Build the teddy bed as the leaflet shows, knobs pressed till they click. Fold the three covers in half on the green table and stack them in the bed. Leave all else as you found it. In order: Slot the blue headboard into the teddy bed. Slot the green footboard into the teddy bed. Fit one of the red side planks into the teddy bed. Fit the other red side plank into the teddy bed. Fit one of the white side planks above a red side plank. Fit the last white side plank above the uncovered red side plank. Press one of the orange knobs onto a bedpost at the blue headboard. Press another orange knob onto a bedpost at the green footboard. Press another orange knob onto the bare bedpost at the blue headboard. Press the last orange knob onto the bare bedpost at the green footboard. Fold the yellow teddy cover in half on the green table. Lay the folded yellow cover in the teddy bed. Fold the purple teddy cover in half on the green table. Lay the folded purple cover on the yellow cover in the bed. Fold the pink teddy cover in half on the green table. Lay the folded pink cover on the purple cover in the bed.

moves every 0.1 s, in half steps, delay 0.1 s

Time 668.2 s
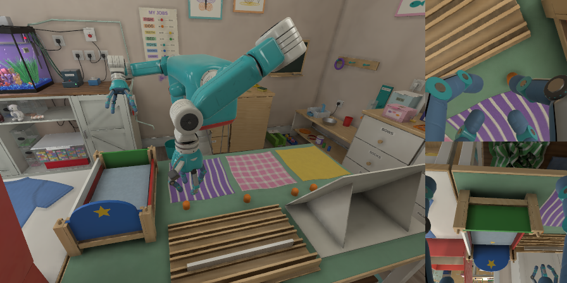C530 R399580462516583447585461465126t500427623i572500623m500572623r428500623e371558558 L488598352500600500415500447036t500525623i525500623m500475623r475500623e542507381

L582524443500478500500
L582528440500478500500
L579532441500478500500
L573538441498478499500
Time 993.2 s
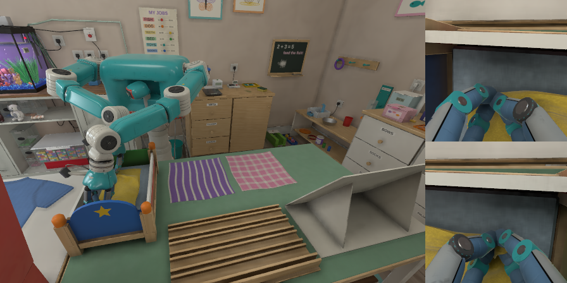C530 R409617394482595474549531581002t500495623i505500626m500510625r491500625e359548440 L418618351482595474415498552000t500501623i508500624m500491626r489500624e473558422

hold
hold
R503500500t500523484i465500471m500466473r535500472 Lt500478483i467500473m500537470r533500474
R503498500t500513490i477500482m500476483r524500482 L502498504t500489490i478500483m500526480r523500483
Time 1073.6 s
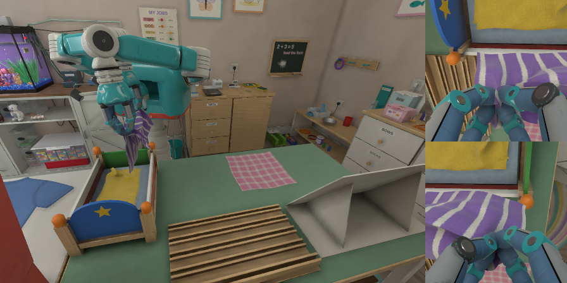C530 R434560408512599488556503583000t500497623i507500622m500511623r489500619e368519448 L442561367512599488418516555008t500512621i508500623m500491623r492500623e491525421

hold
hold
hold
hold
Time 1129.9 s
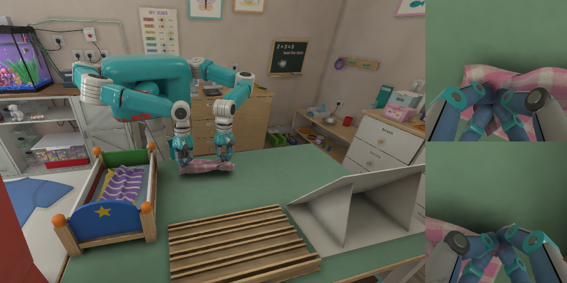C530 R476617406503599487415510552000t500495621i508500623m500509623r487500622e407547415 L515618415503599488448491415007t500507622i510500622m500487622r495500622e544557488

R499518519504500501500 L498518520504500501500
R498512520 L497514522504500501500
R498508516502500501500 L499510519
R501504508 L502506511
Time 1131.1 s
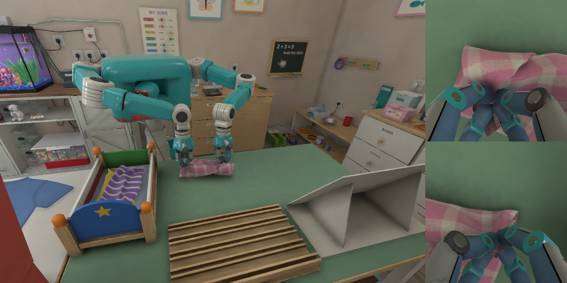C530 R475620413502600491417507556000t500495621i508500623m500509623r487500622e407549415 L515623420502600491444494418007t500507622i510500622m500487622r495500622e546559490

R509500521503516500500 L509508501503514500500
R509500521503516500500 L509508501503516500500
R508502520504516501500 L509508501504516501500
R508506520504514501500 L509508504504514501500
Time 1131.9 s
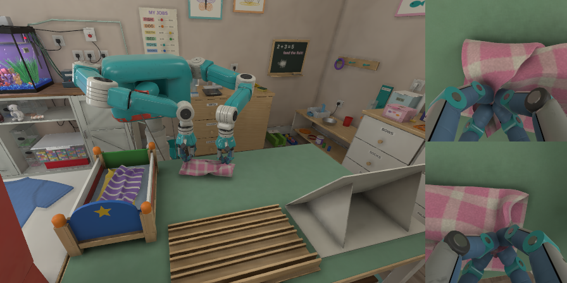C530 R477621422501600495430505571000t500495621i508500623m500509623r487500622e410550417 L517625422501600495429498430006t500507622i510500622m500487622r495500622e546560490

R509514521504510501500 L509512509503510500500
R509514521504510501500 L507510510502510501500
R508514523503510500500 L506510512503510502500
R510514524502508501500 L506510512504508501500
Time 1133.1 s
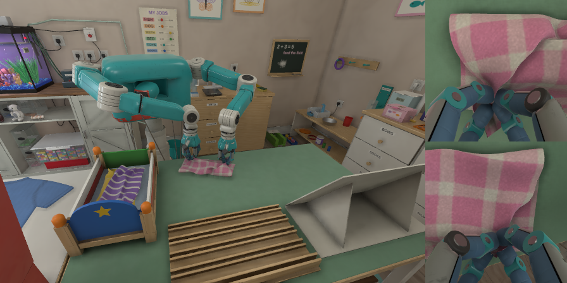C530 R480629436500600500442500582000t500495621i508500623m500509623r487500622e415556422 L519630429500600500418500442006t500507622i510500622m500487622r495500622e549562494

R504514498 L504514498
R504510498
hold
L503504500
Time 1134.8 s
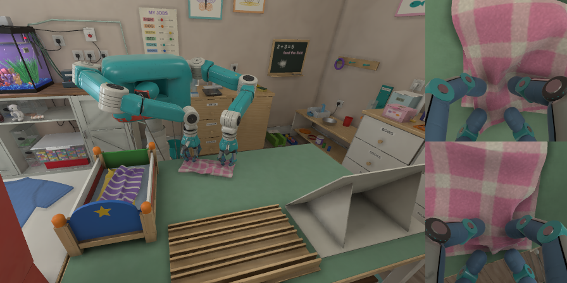C530 R479631439500600500443500582036t500474623i523500623m500523623r476500623e415556422 L521632431500600500418500442037t500526623i524500623m500476622r477500622e550563496

Ri503500500m500503500 Lt500501501
Rt500501500 Lt500499500
Lt500499500
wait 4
L501504498
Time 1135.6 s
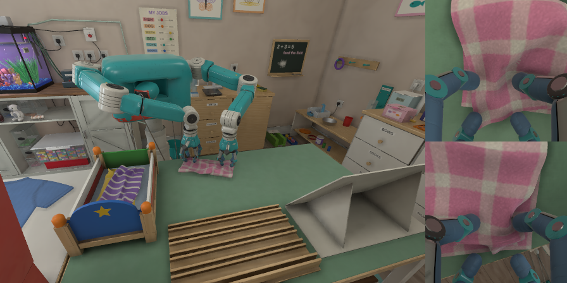C530 R479631439500600500443500582044t500472623i529500623m500529623r471500623e415556422 L521632431500600500418500442043t500528623i529500623m500472623r471500623e550562496

hold
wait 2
R504496498 L503494500
R504486498 L503484500
R504474498 L504474498e498474489
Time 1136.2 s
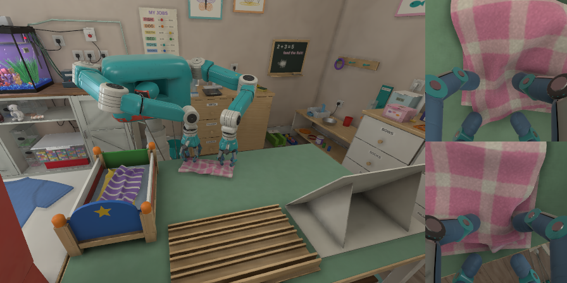C530 R479630439500600500442500582044t500472623i529500623m500529623r471500623e415556422 L521631431500600500418500442043t500528623i529500623m500472623r471500623e550562496

R506466499 L503468500
R506462499 L501464498
R504462498 L501462498500500500500
R503468495497500500500 L502468497497500500500
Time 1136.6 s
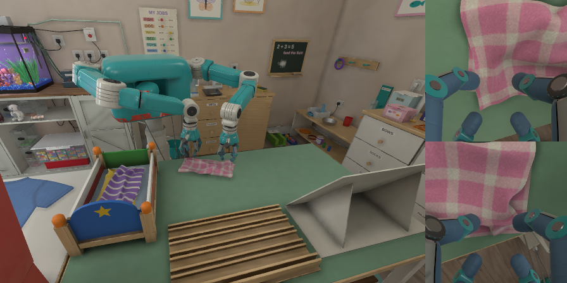C530 R479622439500600500442500582044t500472623i529500623m500529623r471500623e414552421 L521623431500600500418500442043t500528623i529500623m500472623r471500623e551557497

R503474492494500501500 L502474494496500499500
R503478485493500503500 L502478484494500501500
R500480473492500501500 L502480472492500501500
R497484459492500501500 L500484461489500502500
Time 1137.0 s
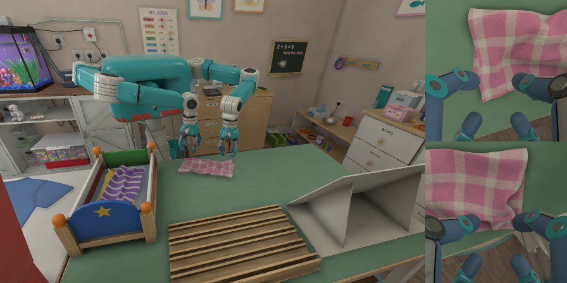C530 R479615437499600496443503582044t500472623i529500623m500529623r471500623e414547420 L521617429500600496418498442043t500528623i529500623m500472623r471500623e552554497

R495486452490500503500 L498486454489500502500
R495490452490500503500 L499490453492500501500
R496496453492500501500 L500494456493500503500
R498500462494500501500 L499500463493500503500
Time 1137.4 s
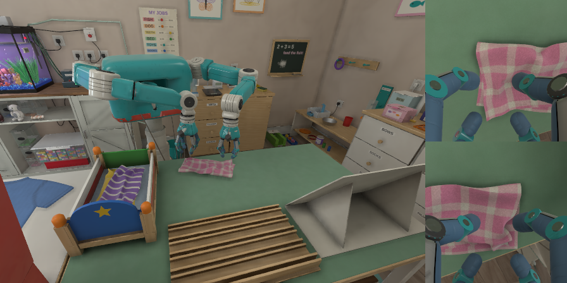C530 R477612427498599489442508581044t500472623i529500623m500529623r471500623e412543419 L520613419499599489418493443043t500528623i529500623m500472623r471500623e549553493

R500502473497500500500 L501502474
R502502487497500500500 L502502487
R503502495 L502502494
hold
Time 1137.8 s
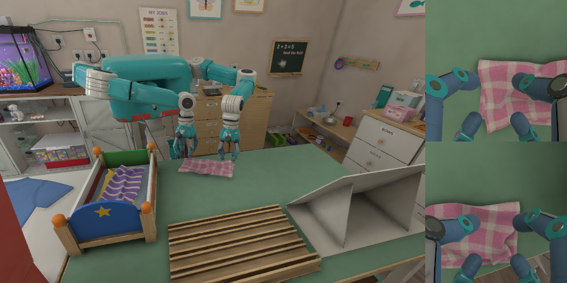C530 R476612422498599486443510581044t500472623i529500623m500529623r471500623e410543417 L520613415498599487419491443043t500528623i529500623m500472623r471500623e547554490

hold
R504508498502498501500r501500500 L501508498500502500500i499500500m500501500r501500500
R502514497504498501500t500504499i495500499m500495499r506500498 L501514498503502500500t500496499i493500498m500506498r506500498
R501520496506498499500t500501500i499500500m500499500r501500500 L501522496506502499500t500499500i499500500m500501500r501500500
R500524493506496499500t500504499i496500499m500496499r505500499 L497526493506502499500t500496499i495500499m500505499r505500499
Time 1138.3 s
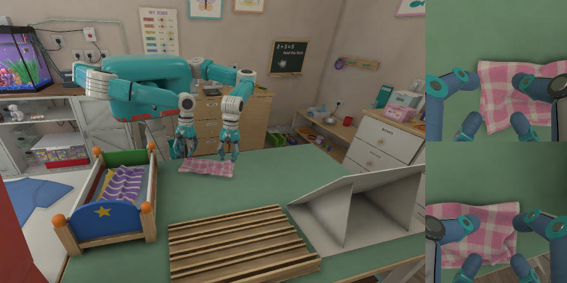C530 R475613422498599488442509581042t500472623i528500623m500528623r473500623e410544417 L520614415498599488418491443042t500527623i527500623m500473623r473500623e546554490

R500530493508494499500t500499501i501500501m500501501r498500501 L497530493508502499500t500501501i502500501m500498501r498500501
R500532493510494500500 L498532496511502498500
R499534494512494501500 L499534494511502498500
R501534496510494500500t500499500 L499534494508504499500t500501500
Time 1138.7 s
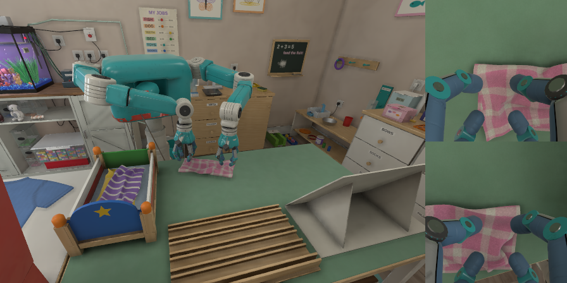C530 R475618421499600493439505579040t500474623i527500623m500527623r474500623e408548416 L519620414499600494417496444039t500526623i526500623m500474623r474500623e542557486

R502534497510494500500 L500534497508504499500
R502534497510494500500 L501534498508502499500
R504534498 L502536497506502499500
R504532498 L502536497
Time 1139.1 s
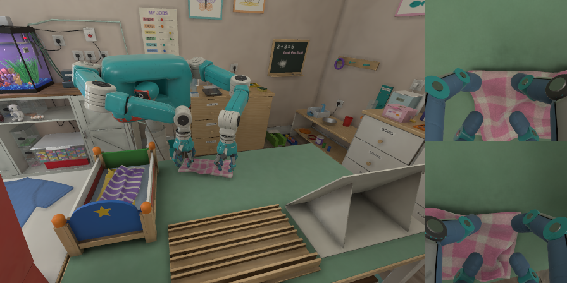C530 R474625421499600501435498576041t500473623i527500623m500527623r473500623e407554415 L518627413500600501416501446041t500527623i527500623m500473623r473500623e538560482

R504530498500500500500 L504532498
R504528498 L503526500
R504522498 L501522498
R504516498 L503516500
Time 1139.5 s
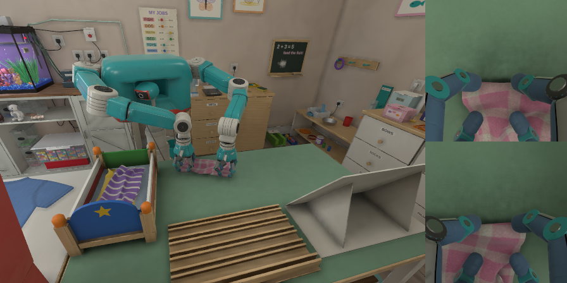C530 R474631421500600502435498576041t500473623i527500623m500527623r473500623e408557416 L518633413501600501415501447041t500527623i527500623m500473623r473500623e536564481

L503510500
hold
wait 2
R504504498
R504508498 L502506497
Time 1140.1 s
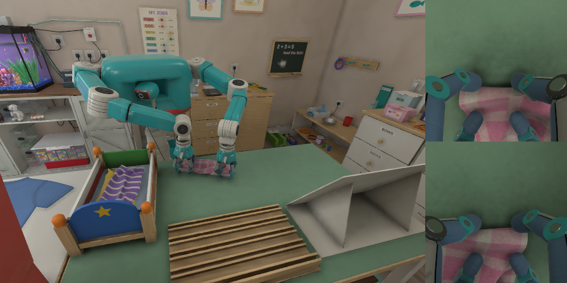C530 R474633421500600502435498576041t500473623i527500623m500527623r473500623e408558416 L518635413501600501415501447041t500527623i527500623m500473623r473500623e536565481

R504510498 L504508498
R506508499 L503510500
R506508499 L503508500
R504508498 L501508498
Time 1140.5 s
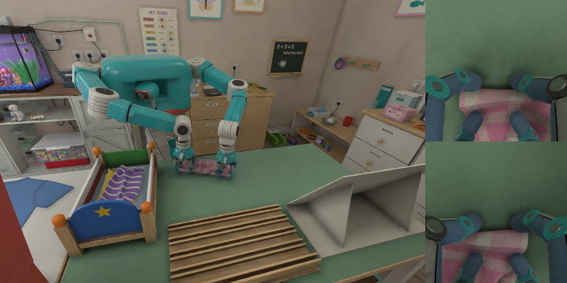C530 R474634421500600502435498576041t500473623i527500623m500527623r473500623e408559416 L518636413501600501415501447041t500527623i527500623m500473623r473500623e536565481

R504508498 L501510498
R504510498 L503510500502500501500
hold
R505508496
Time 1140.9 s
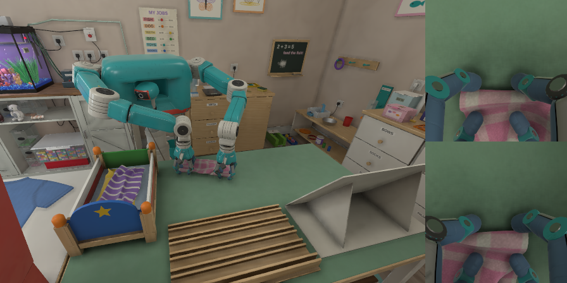C530 R474634421500600502435498576041t500473623i527500623m500527623r473500623e408559417 L518636413501600502415501447041t500527623i527500623m500473623r473500623e535565481

hold
R504508498 L501510498m500499501
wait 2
Lm500499501
R505508496502500501500 L501510498500500500500
R505508496504500501500 L501508498503500500500
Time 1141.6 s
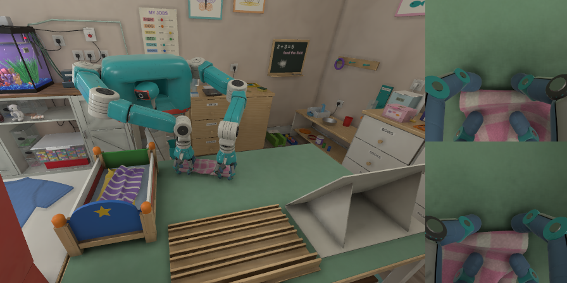C530 R474634421500600502435498576041t500473623i527500623m500527623r473500623e408559417 L518636413501600502416502447041t500527623i527500623m500473623r473500623e535565481

R504508498504500501500
L503508500503500500500
R504508498t500505500i495500500m500495500r505500500 L503508500t500495500i495500500m500504500r505500500
Lm500505500
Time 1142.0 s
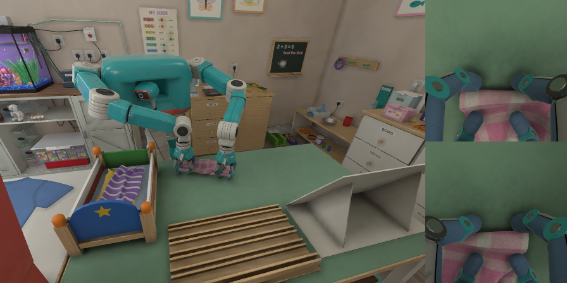C530 R474634421500600504435496576041t500473623i527500623m500527623r473500623e408560417 L518636413502600504416504447041t500527623i527500623m500473623r473500623e534565480

Rt500505500i494500500m500495500r505500500 Lt500495500i495500500
Rt500505500i494500500m500495500r505500500 Lt500495500i494500500m500505500r505500500
Rt500505500i494500500m500495500r505500500 L501508498t500495500i494500500m500505500r505500500
Rt500505500i494500500m500495500r505500500 Lt500495500i494500500r505500500
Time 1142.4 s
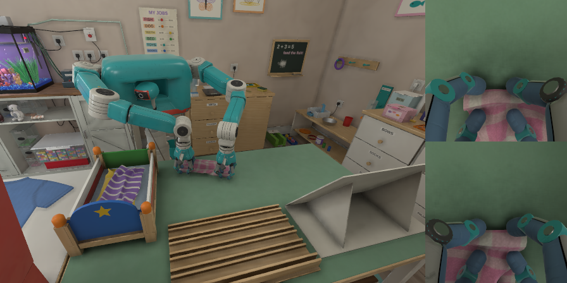C530 R474634421500600505435496576030t500479623i521500623m500522623r478500623e408560417 L518636413502600504416504447030t500521623i521500623m500477623r477500623e534565480

Rt500505500i494500500m500494500r506500500 Lt500495500i494500500m500505500r505500500
R505508496t500505500i494500500m500494500r506500500 Lt500495500i494500500m500505500r505500500
Rt500505499i493500499m500494499r506500499 Lt500495500i494500500m500505500r505500500
Rt500506500i493500499m500498499r507500499 Lt500495500i493500499m500506500r506500500
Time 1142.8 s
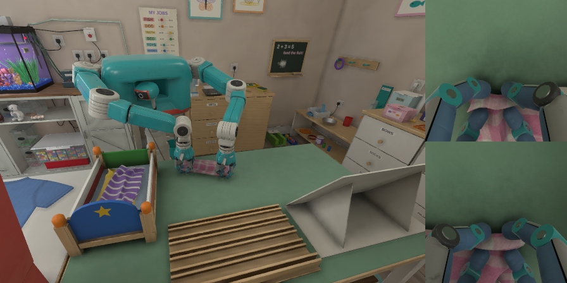C530 R474634421499600505435496576021t500485623i516500624m500520624r483500624e408560417 L518636413502600504416504447022t500515623i515500624m500480624r482500623e534565480

R504508498t500505500i492500499r506500499 L503508500t500494500i493500499m500504500r506500500
Rt500505500i493500499r506500500 Lt500494499i493500499m500501499r506500499
R504508498t500506500i492500499r506500500 Lt500493499i493500499r507500499
Rt500507499i492500499r506500499 L503508500t500493499i492500499r503500499
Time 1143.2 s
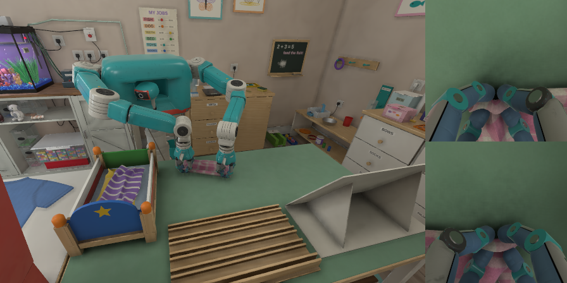C530 R474634421500600505435496576016t500489624i511500624m500519623r487500624e408560417 L518636413502600504415504447015t500510624i511500624m500482624r485500624e534565480

Rt500506499i492500499r502500499 Li492500500
Rt500502498i491500501 Lt500499499i491500501
Ri490500500 Li491500500
Rt500506497i492500496m500495498r508500497 Lt500494497i492500494m500506498r509500496
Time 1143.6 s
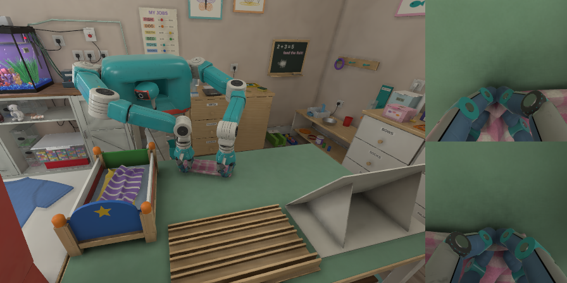C530 R474634420500600504435497576014t500491624i505500627m500519623r488500624e408560417 L518635413502600504415503447014t500509624i505500627m500481623r485500625e534565480

Rt500511495i489500490m500490496r512500494 Lt500489494i488500489m500511495r514500493
R504508501t500512494i487500488m500488494r515500492 L504508501t500488494i487500488m500513494r516500492
Rm500491496 Li487500490
R504506498i487500491 L504508498i487500492
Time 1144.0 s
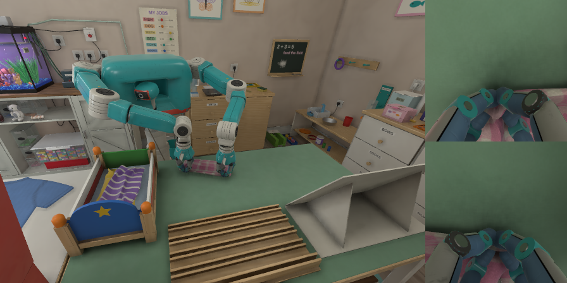C530 R474634421500600505435496576008t500492624i504500624m500513621r489500623e408560417 L518635413501600504415503447011t500507624i503500624m500483622r486500624e534565480

R505508496 L503508500
R507508497
L503508500
hold
R506508499
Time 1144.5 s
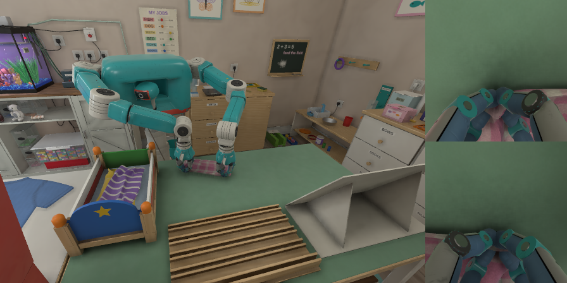C530 R474634421500600505435496576008t500493624i504500624m500513621r490500623e408560417 L517635413502600504415503447011t500507624i503500624m500484622r486500624e534565480

R507508497 L501508498
R507508497
L501510498
R507508497 L500510500
L500508500
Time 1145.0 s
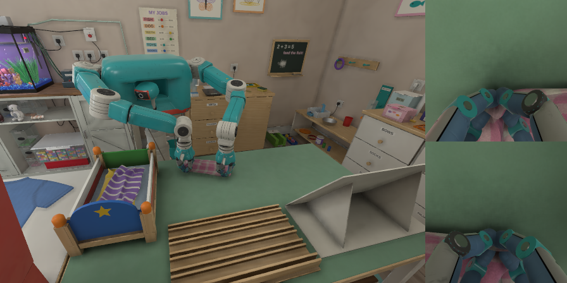C530 R475634420500600505435496576007t500493624i504500624m500513621r490500623e409560417 L517635413502600504416504447010t500507624i503500624m500484622r486500624e534565480

hold
R507508497 L501508498
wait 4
Rt500516491i480500486m500486493r521500488 Lt500484491i481500486m500517491r522500488
R507506497t500522486i472500477m500478486r529500480 Lt500478486i473500477m500525484r530500480
R507504497t500522485i472500476r529500479 L501506498t500478485i472500476m500526483r530500479
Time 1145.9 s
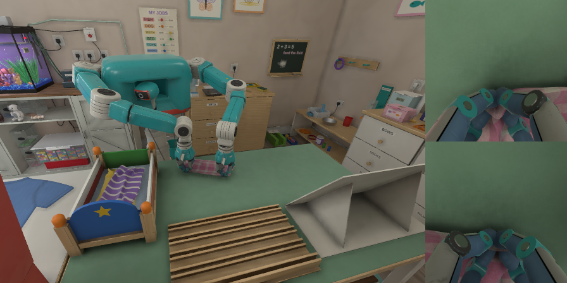C530 R475634420500600505435496576007t500493624i504500624m500513621r490500623e409560417 L517635413502600504416504447009t500507624i503500623m500485622r486500624e534565480

R506500499 L503502500
R506492499m500479486 L503494500m500522485r530500479
R504488498 L503488500i473500477m500522485
R504484498 L501486498
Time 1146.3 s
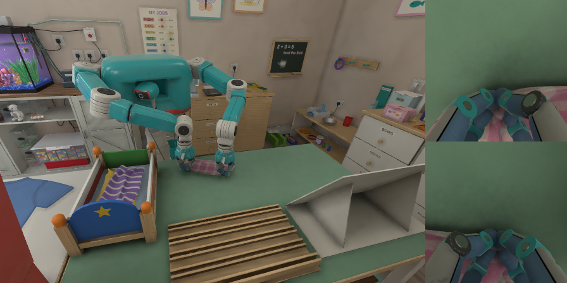C530 R475633421499600505435496576005t500493624i503500623m500512620r490500623e409559417 L517634414502600504416504447006t500506623i502500623m500488621r487500623e534564480

R505482496 L501484498
R505482496 L504482498
R504484498 L504484498
R506486499 L501486498
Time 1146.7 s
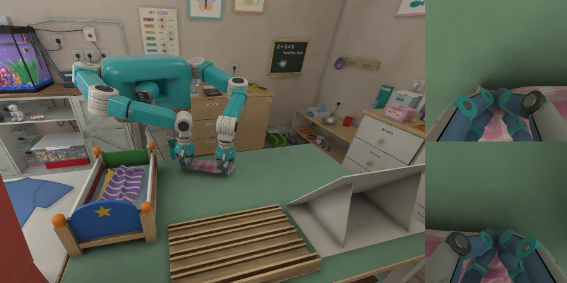C530 R475628420499600505435496576005t500493624i503500623m500512620r490500623e408556416 L517629413502600504416503447006t500506623i502500623m500488621r487500623e535562480

R506488499 L503488500
hold
hold
hold
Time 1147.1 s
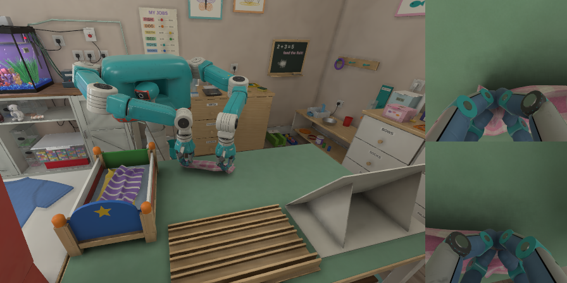C530 R475626421499600505435496576005t500493624i503500623m500512620r490500623e408555416 L517627414502600504416503447006t500506623i502500623m500488621r487500623e536561480

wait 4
R504498498 L503496500
R504490501500502500500 L503488500499500502500
R504478501498506499500 L503478500
R505470503497508500500 L503470502499502502500
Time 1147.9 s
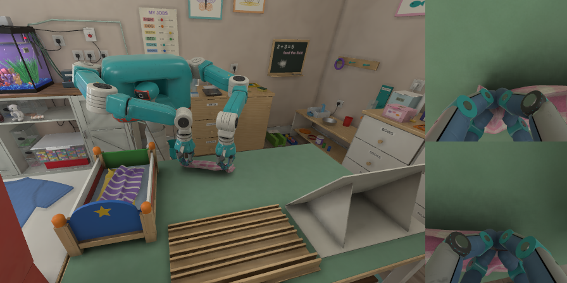C530 R475625421500600505435496576005t500493624i503500623m500512620r490500623e408554416 L517626414501600504416503447006t500506623i502500623m500488621r487500623e537560481

R505462506497508500500 L504462501497502500500
R507458507497508500500 L504460501
R508458506497510500500 L506458502499502502500
R508458506499510502500 L506458502499502502500
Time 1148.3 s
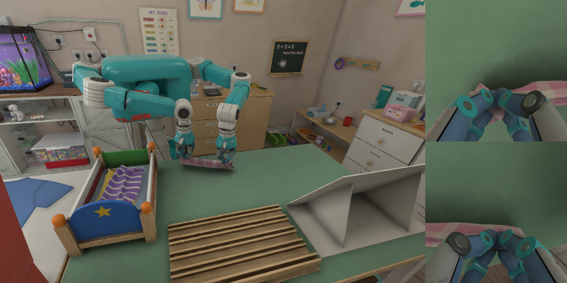C530 R475616422500600502440498580005t500493623i503500623m500512620r490500623e408549415 L517618414501600502415502447006t500506623i502500623m500488621r488500623e539555482

R509458509499510502500 L506460499499502502500
R510460507497510500500 L507460497499502502500
R511458505498510499500 L507458497497504500500
R511458505500510497500 L507460497498506499500
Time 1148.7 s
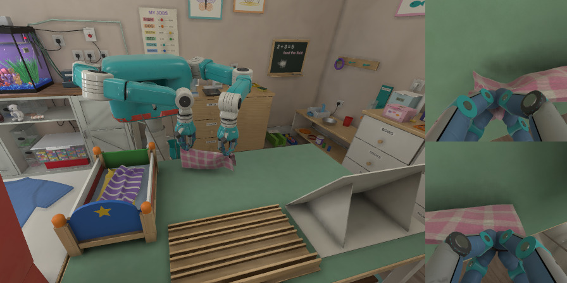C530 R476607424500600501446499584005t500493623i503500623m500512620r490500623e408542416 L518608414500600501414500449006t500506623i502500623m500488621r488500623e541550483

R511460505502512497500 L506460495502508497500
R511462505503514495500 L506460495503512495500
R514460505503516495500 L506460495505514493500
R514460508505516493500 L509460494505516493500
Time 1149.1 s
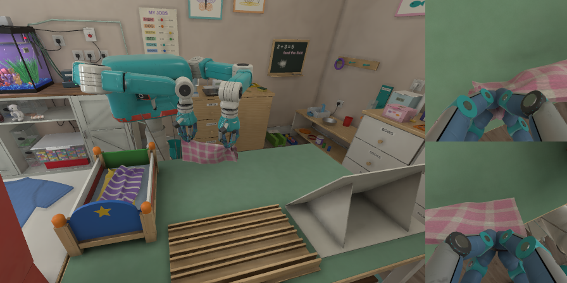C530 R478597426503600502454500589005t500493623i503500623m500512620r490500623e408537416 L519598414503600501411503455006t500506623i502500623m500488621r488500623e540545483

R517460507505514493500 L510462493505516493500
R517460507505514493500 L509462491505514493500
R520462509503516495500 L509462491505514493500
R521462508503516495500 L511462491505516493500
